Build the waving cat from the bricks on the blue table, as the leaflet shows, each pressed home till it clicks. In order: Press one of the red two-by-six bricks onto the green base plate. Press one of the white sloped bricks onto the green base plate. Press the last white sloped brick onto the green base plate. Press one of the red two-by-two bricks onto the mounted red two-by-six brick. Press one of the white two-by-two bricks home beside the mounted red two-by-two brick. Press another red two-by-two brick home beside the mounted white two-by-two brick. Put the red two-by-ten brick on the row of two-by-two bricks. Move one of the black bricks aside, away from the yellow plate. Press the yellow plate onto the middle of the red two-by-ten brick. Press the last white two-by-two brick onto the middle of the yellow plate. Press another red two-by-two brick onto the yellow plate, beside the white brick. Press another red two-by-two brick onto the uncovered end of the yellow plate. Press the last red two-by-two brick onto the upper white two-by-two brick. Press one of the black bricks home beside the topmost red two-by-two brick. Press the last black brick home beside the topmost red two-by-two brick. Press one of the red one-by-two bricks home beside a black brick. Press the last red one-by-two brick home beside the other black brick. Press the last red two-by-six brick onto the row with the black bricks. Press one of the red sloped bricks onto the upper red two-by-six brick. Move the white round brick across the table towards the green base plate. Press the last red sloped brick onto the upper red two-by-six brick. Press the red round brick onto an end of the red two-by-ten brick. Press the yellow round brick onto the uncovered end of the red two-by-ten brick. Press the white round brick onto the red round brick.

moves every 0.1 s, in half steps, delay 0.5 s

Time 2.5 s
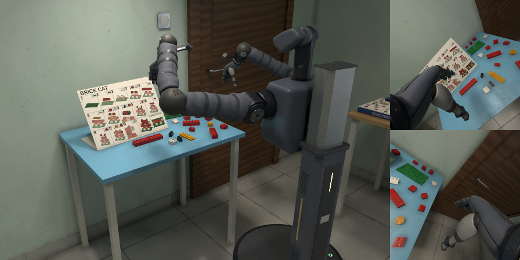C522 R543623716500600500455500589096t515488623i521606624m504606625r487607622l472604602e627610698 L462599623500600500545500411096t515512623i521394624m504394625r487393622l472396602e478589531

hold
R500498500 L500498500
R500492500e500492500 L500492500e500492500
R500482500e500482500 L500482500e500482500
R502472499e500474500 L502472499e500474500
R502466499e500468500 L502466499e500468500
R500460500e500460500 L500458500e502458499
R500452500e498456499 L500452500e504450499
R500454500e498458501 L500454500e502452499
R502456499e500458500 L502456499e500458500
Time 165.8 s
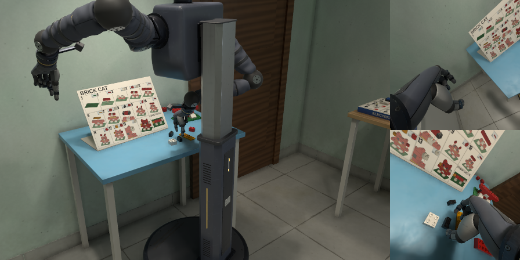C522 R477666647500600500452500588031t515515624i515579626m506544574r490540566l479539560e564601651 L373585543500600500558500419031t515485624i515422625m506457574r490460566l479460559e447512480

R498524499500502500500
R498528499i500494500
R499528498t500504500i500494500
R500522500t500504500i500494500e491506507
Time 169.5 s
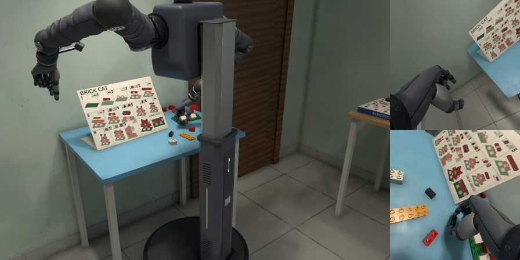C522 R478668686500600500400500505016t514525624i515566625m506545562r490543556l478542551e560570711 L373585543500600500558500419031t515485624i515422625m506457574r490460566l479460559e447512480

R500508500
hold
hold
hold
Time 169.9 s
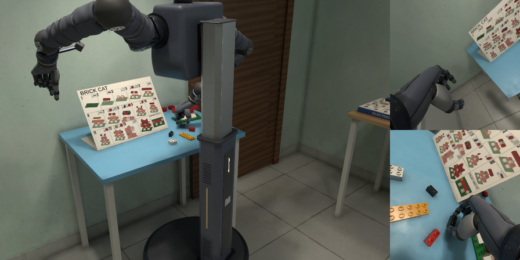C522 R478672686500600500400500506016t514525624i515566625m506545562r490543556l478542551e560573709 L373585543500600500558500419031t515485624i515422625m506457574r490460566l479460559e447512480

Rt501509498i501491498
Rt500503499i500497499
Rt500499500i500501500
Rt500498500i500502500
Rt500497500i500503500
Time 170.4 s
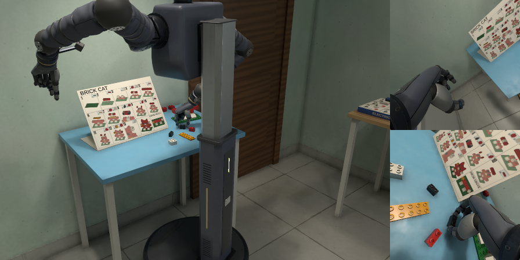C522 R478674686500600500400500506016t514525624i515566625m506545562r490543556l478542551e560574708 L373585543500600500558500419031t515485624i515422625m506457574r490460566l479460559e447512480

Rt500496500i500504500
Rt500491500i500511500m500499505r500498504l501498503
Rt501494500m500498507r500499503l500499503
Ri500506500m500499509r500498507l501498505
Rm500500506r500499504l500499503
Rm500500505r500500504
Rr500500502l500500502
R500498500r500500502
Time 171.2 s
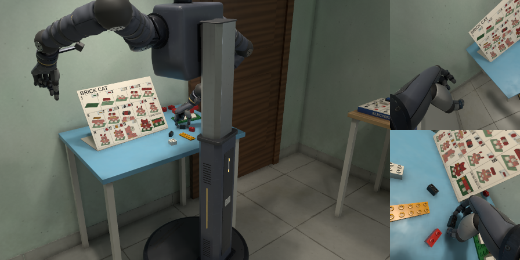C522 R478674686500600500400500506025t514519624i515573626m506545563r490543556l478542551e560574708 L373585543500600500558500419031t515485624i515422625m506457574r490460566l479460559e447512480

Rr500500502
R500496500r500500502l501500502
R500486500r500499501
R500474500r500499501
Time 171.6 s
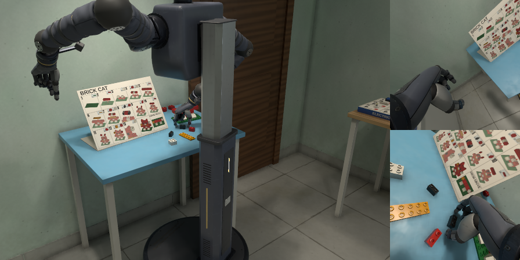C522 R478674686500600500400500506031t515515624i515579626m506543572r490541563l478540556e560574708 L373585543500600500558500419031t515485624i515422625m506457574r490460566l479460559e447512480

R501468502
R499470502
R499482502
hold
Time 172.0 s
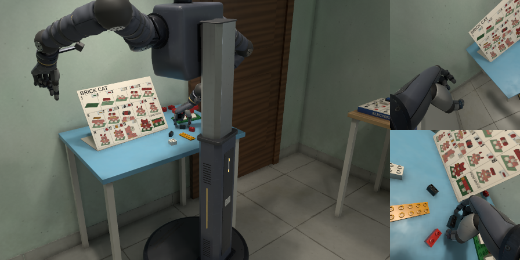C522 R478673686500600500400500506031t515515624i515579626m506543574r490541565l478540558e560574708 L373585543500600500558500419031t515485624i515422625m506457574r490460566l479460559e447512480

hold
hold
Rt500499500i500501500
Rt500493501i500508501
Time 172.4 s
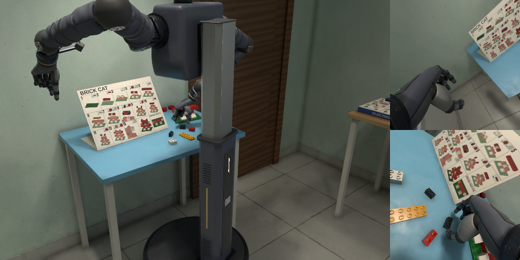C522 R478667686500600500400500506031t515515624i515579626m506543574r490540566l479540559e561569711 L373585543500600500558500419031t515485624i515422625m506457574r490460566l479460559e447512480

Rt500484501i500517500
Rt500477499i501520499
Rt500480498i501518497
hold
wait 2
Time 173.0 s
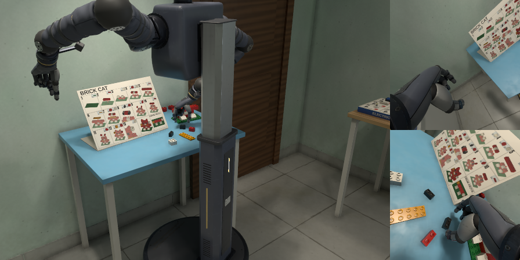C522 R478666686500600500400500506037t515511625i515584626m506543574r490540566l479540559e561569711 L373585543500600500558500419031t515485624i515422625m506457574r490460566l479460559e447512480

Ri500501500
hold
hold
hold
